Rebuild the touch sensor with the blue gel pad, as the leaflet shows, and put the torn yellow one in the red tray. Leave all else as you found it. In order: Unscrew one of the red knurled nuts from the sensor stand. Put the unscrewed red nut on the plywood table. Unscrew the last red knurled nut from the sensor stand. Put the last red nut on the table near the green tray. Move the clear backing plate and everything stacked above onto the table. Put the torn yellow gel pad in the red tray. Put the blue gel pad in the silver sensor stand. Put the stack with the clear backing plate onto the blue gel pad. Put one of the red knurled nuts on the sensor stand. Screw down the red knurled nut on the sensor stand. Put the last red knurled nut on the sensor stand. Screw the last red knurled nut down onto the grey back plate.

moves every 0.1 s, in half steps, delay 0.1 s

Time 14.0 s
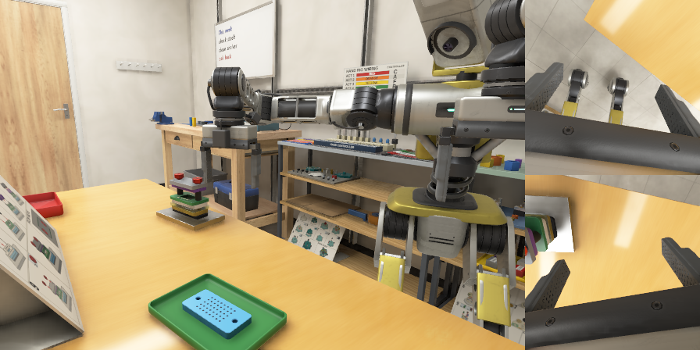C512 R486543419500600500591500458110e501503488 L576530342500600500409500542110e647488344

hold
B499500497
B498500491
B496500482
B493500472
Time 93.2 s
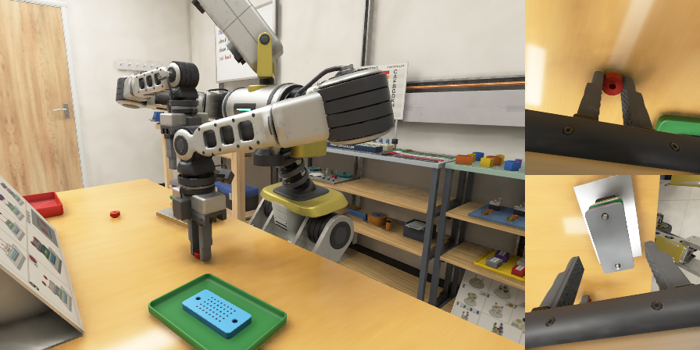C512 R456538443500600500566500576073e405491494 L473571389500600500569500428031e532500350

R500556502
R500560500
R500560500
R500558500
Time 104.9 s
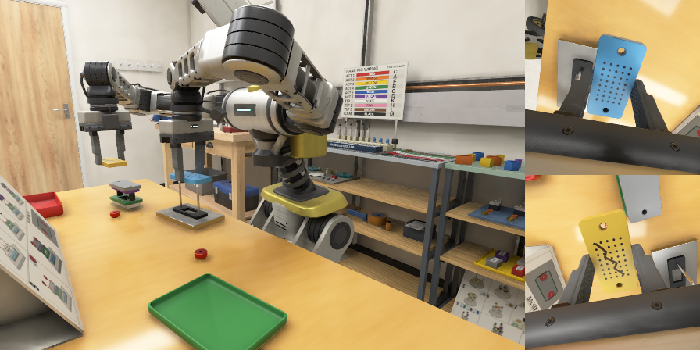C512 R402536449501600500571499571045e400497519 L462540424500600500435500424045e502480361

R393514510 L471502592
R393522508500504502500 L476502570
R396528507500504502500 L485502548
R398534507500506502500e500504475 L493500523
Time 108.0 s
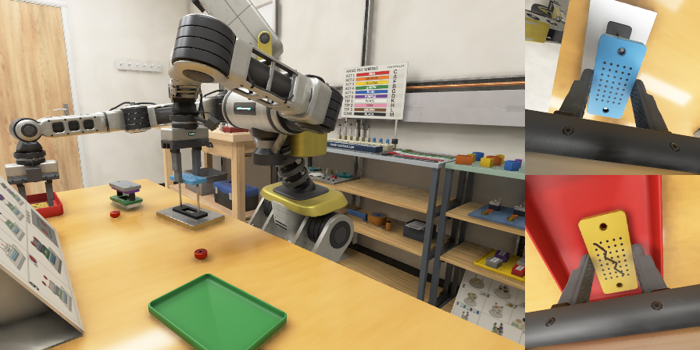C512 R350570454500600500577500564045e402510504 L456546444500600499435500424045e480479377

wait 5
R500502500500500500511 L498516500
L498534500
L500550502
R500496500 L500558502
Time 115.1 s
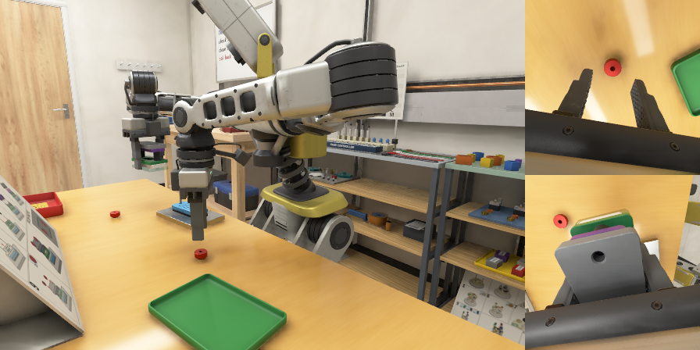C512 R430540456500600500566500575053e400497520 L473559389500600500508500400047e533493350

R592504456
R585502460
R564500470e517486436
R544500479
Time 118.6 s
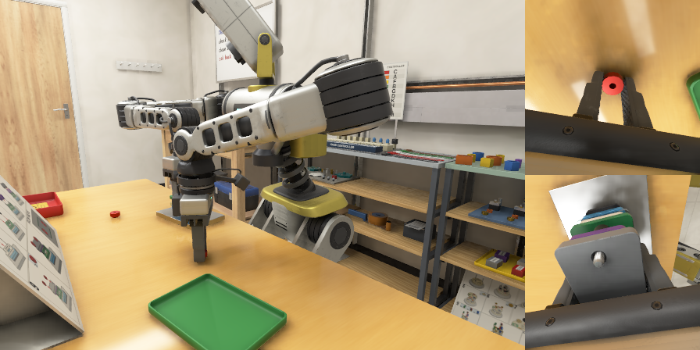C512 R456563443500600500565500576053e404507494 L473571389500600500508500400023e531497350

hold
hold
L500492500500496500500
L500480500500490500500
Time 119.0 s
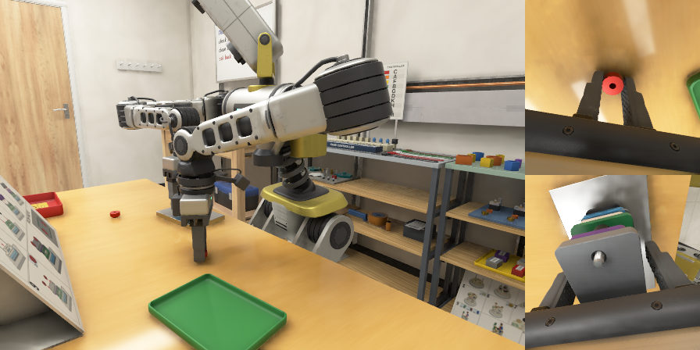C512 R456563443500600500565500576074e404507494 L473571389500600500508500400023e531497350

R500490500 L499462504500482500500
R500472500 L497446514500474500500
R500448500 L496442528500468500500
R500422500 L490444543500464500500
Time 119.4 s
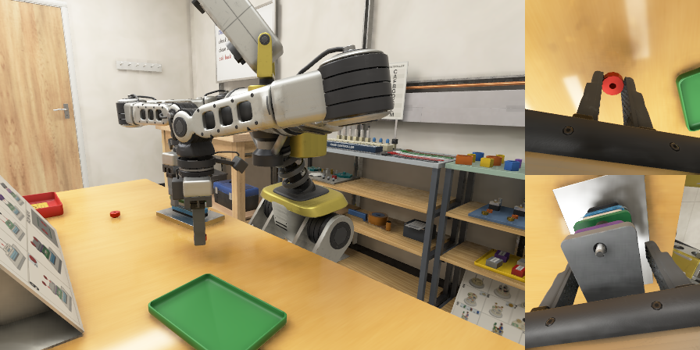C512 R456559443500600500565500576074e404505494 L473562391500600500524500403023e532495350

R496406501 L487446555500464500500
R487404501500498500500e502442511 L486450560500464498500e446460512
R471424502500490500495 L485452564500462498500
R452458501500476500500 L485452564500462500500
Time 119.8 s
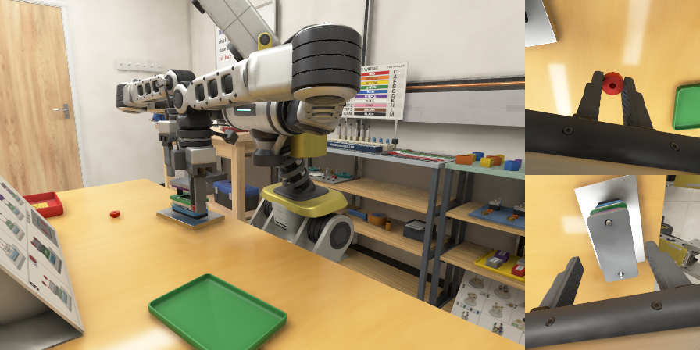C512 R454539443500600500564500577073e404495495 L470550403500600500550499413023e523488352

R438488502500466500497 L485456564502464500500
R430502502500462500500 L487464567502464500500
R425506503500462500496 L486474571500462500500
R425508503500462500500 L483482574500462500500
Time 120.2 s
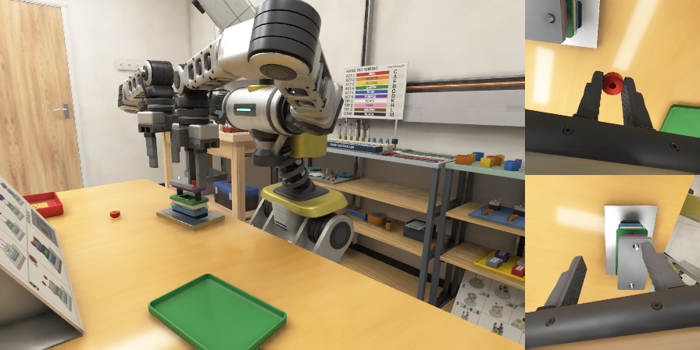C512 R440537444501600500542500591062e402494503 L467541417500600500572500430023e510479357

R428514502500462502496 L483490574502464500500e438466547
R432520503500462502500 L484496570502466500500
R437526504500462500496 L487502558500472500500
R440534503500462500500 L490502543500480500500
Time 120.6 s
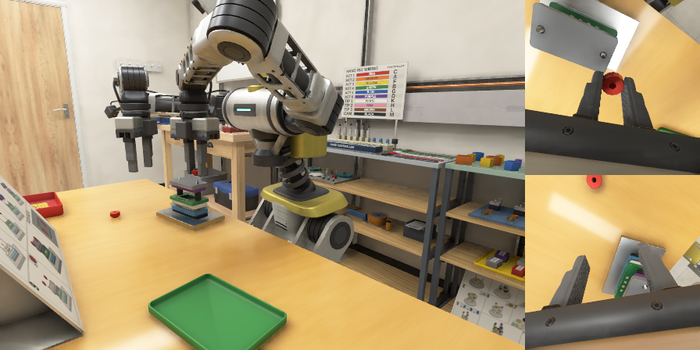C512 R424540445501600500515500599054e400499511 L464540433500600500587500451023e496472368

R445542500500462502496 L494502525502488500500
R451550501500462502500
R454554502500464502497
R458554503500466500500e501520515
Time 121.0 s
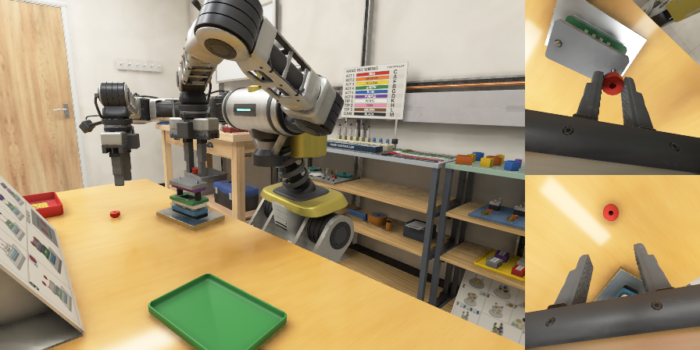C512 R413550445501600500486500599047e400504515 L463540437500600500591500458023e491470373

R467546501500470500500e501512506
R477534501500480502500
R485520501500488502500
R494506501
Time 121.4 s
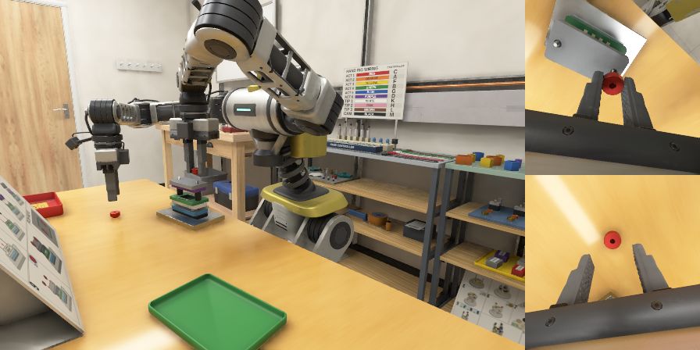C512 R406559446500600500468500595047e400508517 L463540437500600500591500458023e491470372

hold
hold
L502510499
L502518499
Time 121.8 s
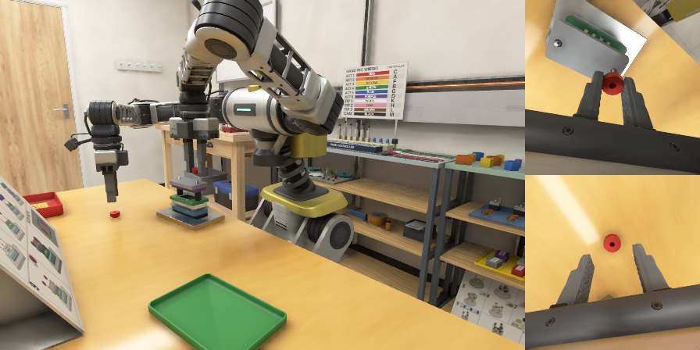C512 R406559446500600500467500594047e400508517 L463540437500600500591500458023e491470372

L502520499
L500518498
L500516498
L500514500500504500500
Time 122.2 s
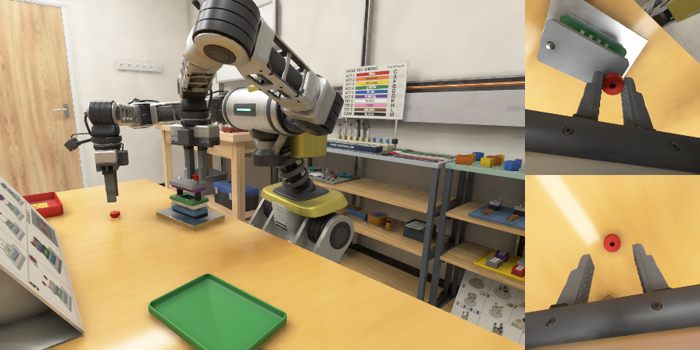C512 R406559446500600500467500594047e400508517 L463544437500600500591500458023e490472372

L500510500500526500500
L500504498500554500500
L500504498500580500500
L500504498498600500500
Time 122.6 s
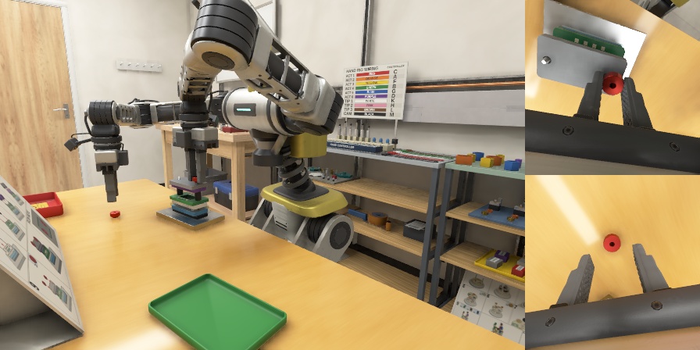C512 R406559446500600500467500594047e400508517 L463545437500600500576500435022e489474371

L502504499498608500500
L502504499500608500500e497518495
L502504499500608500500
L503504497500610500500
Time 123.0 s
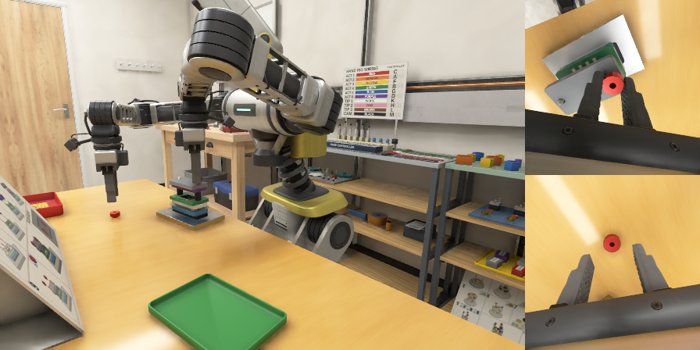C512 R406559446500600500467500594047e400508517 L463545437500600500507500400022e488479370

L503504497500610500500
L503504497498608500500
L503504497498608500500
L501504494498608500500e499514496
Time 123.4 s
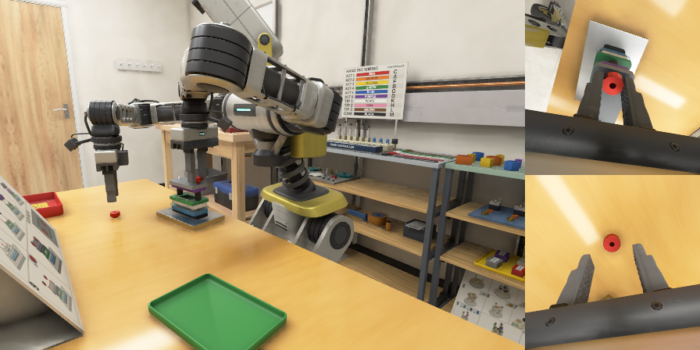C512 R406559446500600500467500594047e400508517 L463545437499600500432500426022e487483369

L501504494498608500500
L501504494498610500500
L501504494498610500500
L499504494498608500500
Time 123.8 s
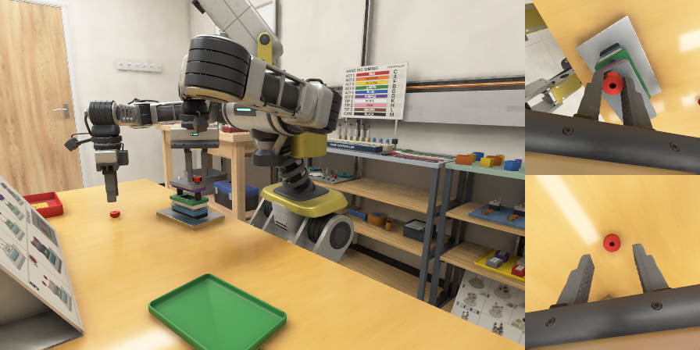C512 R406559446500600500467500594047e400508517 L463545438500600501400500499022e486487369

L499504494498608500500
L499504494498608500500e499512498
L499504496498608500500
L499504496500608502500
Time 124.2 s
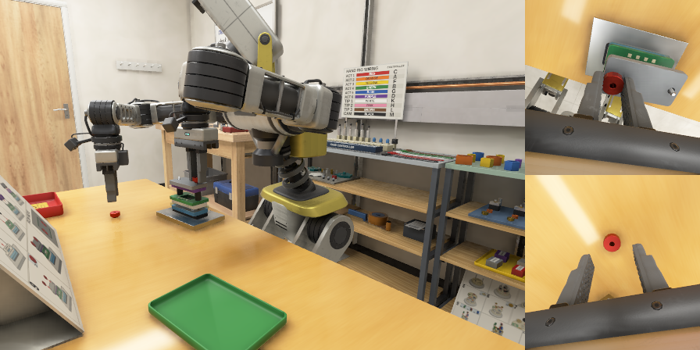C512 R406559446500600500467500594047e400508517 L463545437500600501430500572022e486491368

L497502495500608502500
L497502495498610500500
L497502495500610500500e500510498
L497502497500608502500
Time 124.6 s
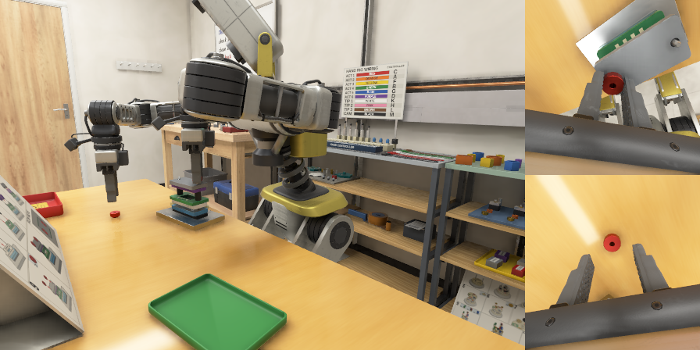C512 R406559446500600500467500594047e400508517 L464545437501600500504500600022e485494368

L497502497500608502500
L499502498500606502500
L499502498500590502500
L498502500500570500500
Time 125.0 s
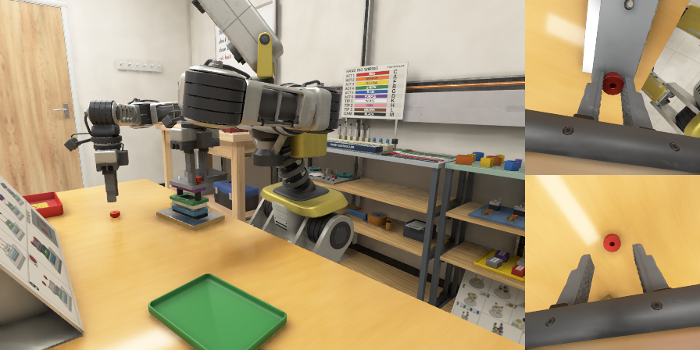C512 R406559446500600500467500594047e400508517 L463546437500600500574500568022e485497368

L498502500500540500500
hold
hold
L498502500500484500516
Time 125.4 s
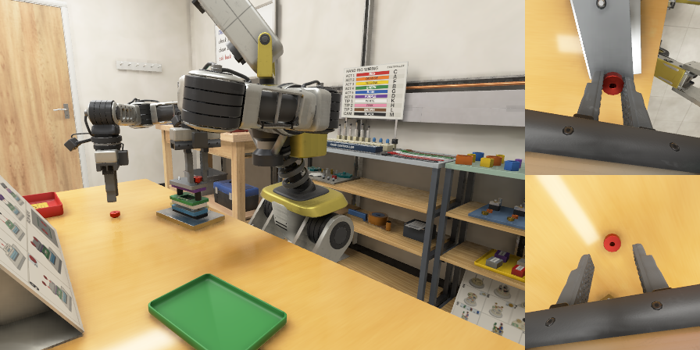C512 R406559446500600500467500594047e400508517 L463546437500600500588500548022e485498368

L498502501500464500500
L498502501500432500500e500490502
L500500500500404500500
L500500500500392500500
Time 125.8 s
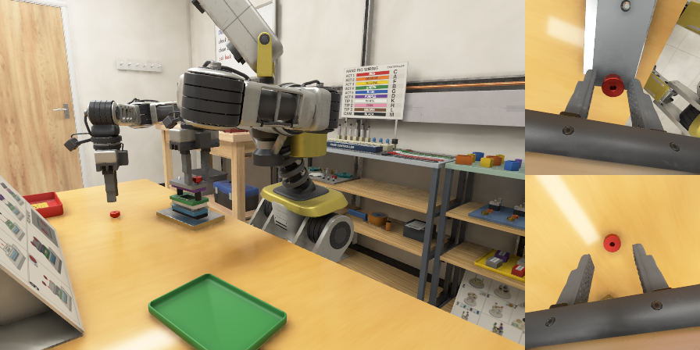C512 R406559446500600500467500594047e400508517 L463546437500600500564500577038e484497368

L500500500500390500500e501484502
L500500500500390500500
L500500500500390500500
L500500500500390500500
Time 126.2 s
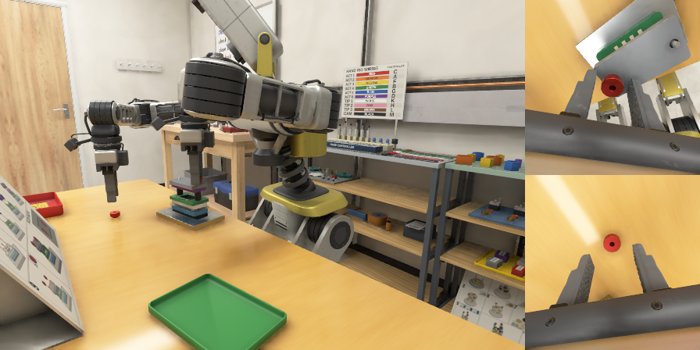C512 R406559446500600500467500594047e400508517 L463546437500600500486500599038e485494368

L500500500500388500500e504480501
L500500500500388500500
L500500500500390500500
L500500500500390500500
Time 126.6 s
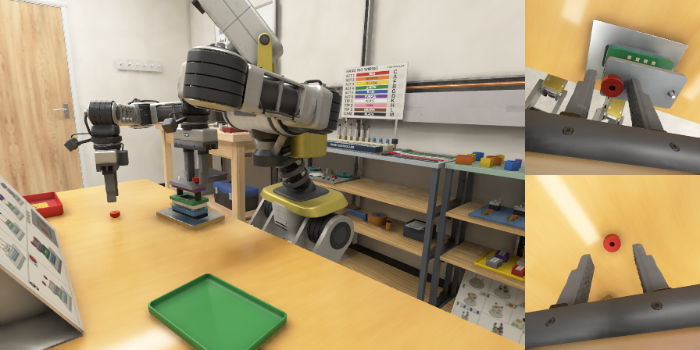C512 R406559446500600500467500594047e400508517 L463546437500600500417500556038e486491369

L500500500500390500500
L500500500500390500500
L500500500500390500500e504480501
L500500500500390500500
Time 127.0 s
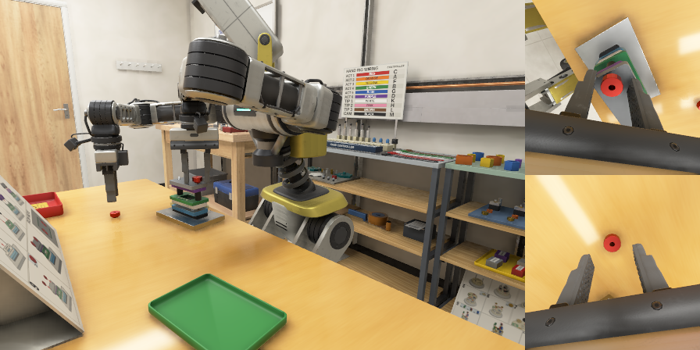C512 R406559446500600500467500594047e400508517 L463546437500600500406500467038e486487369

L500500500500390500500
L500500500500390500500
L500500500500388500500e505474505
L500500500500388500500
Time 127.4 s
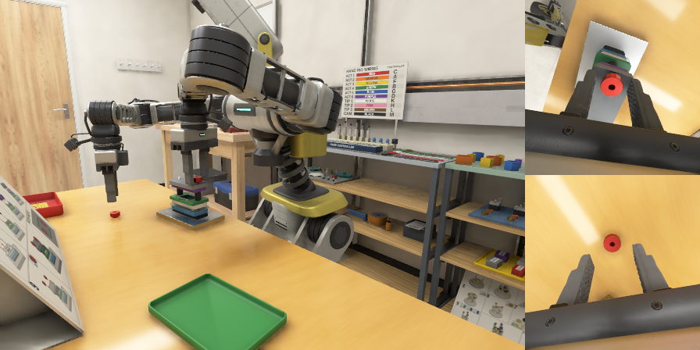C512 R406559446500600500467500594047e400508517 L463546437500600500452500412038e487484369

L500500500500390500500
L500500500500390500500
L500500500500390500500
L500498500498390500500
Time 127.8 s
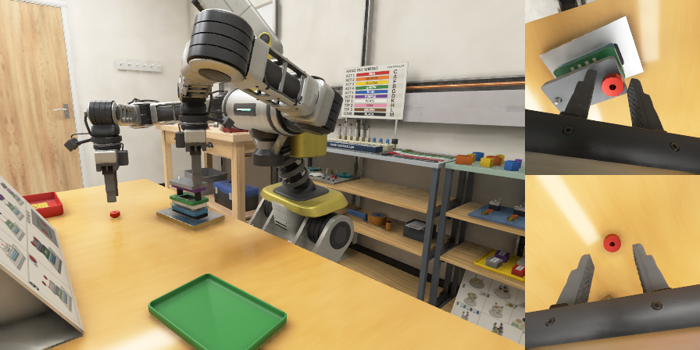C512 R406559446500600500467500594047e400508517 L463546437500600500533500406038e488479370

L500500500500394500500e506472510
L500500500500408500500
L500500500500434500462
L500500500500488500500
